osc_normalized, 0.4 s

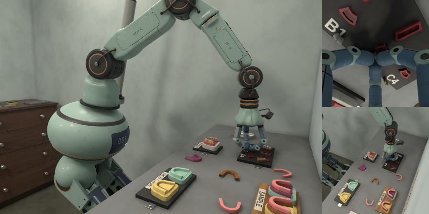R 526 10 745, 7 -3 -100, 14 -99 3, 4, tips 0 -10 133, 9 5 133, -8 5 132. Base. Camera 464 -772 1008, -32 93 -16, 95 33 2

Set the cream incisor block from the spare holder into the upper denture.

[0.000, 0.000, 0.038, 0.000, 0.000, 0.000, 1.00, 0.000, 0.000, 0.000, 0.000, 0.000, 0.000, 0.000, 0.000, 0.000, 0.000, 0.000, 0.000]
